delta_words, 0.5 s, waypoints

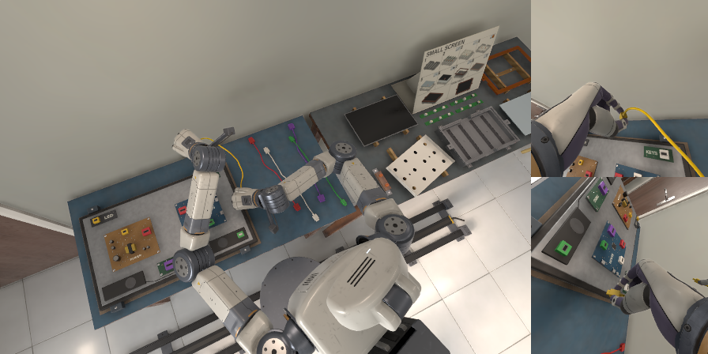R -40 1037 309, -5 90 43, -98 3 -17, 3, tips 17 34 124, 17 58 126, 6 45 63, -10 43 56, -22 42 51. L -208 866 445, -9 97 24, 75 23 -62, 3, tips 15 -34 124, 16 -59 125, 7 -45 63, -10 -43 56, -22 -42 51. Base. Camera 1166, 4 93 36, 100 -4 0

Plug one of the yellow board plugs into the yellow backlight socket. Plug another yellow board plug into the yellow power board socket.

R left 6 near 3 tipright 1 close 3t502510497i501491497m500500500r500500500l500500500 L left 8 down 2 near 4 tipright 1 close 2t501493498i501507497m500500500r500500500l500500500 B529597619
